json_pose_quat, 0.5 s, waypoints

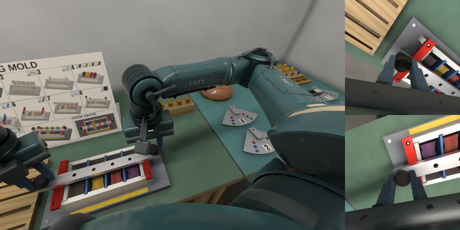R 330 -124 110, 1 0 -100, 30 95 0, 28. L 397 144 107, -1 0 -100, 17 -99 0, 28. Base. Camera 99 -44 470, 61 -39 -69, -53 -85 0
{"right": {"position": [0.330, -0.124, 0.110], "rotation": [0.003, 0.153, 0.988, -0.001], "gripper": 0.028}, "left": {"position": [0.397, 0.144, 0.107], "rotation": [0.000, 0.996, 0.085, -0.003], "gripper": 0.028}, "base": [0.000, 0.000, 0.000]}

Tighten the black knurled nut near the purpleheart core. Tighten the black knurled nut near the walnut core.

{"right": {"position": [0.330, -0.124, 0.109], "rotation": [0.002, 0.152, 0.988, -0.001], "gripper": 0.042}, "left": {"position": [0.396, 0.145, 0.108], "rotation": [0.000, 0.996, 0.088, -0.002], "gripper": 0.042}, "base": [0.000, 0.000, -0.001]}
